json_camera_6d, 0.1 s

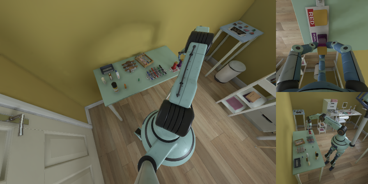R 440 -311 917, -2 47 88, 12 -87 47, 21, tips 0 -19 146, 17 10 146, -14 8 146. Base. Camera 744, 0 -47 -88
{"arm": {"position": [0.440, -0.311, 0.917], "rotation": [-0.992, -0.120, 0.037, 0.124, -0.874, 0.471], "gripper": 0.021, "thumb": [0.000, -0.019, 0.146], "index": [0.017, 0.010, 0.146], "middle": [-0.014, 0.008, 0.146]}, "base": [0.000, 0.000, 0.000]}

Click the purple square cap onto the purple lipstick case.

{"arm": {"position": [0.440, -0.310, 0.919], "rotation": [-0.992, -0.120, 0.037, 0.124, -0.873, 0.471], "gripper": 0.026, "thumb": [0.000, -0.022, 0.146], "index": [0.019, 0.012, 0.146], "middle": [-0.017, 0.010, 0.146]}, "base": [0.000, 0.000, 0.000]}
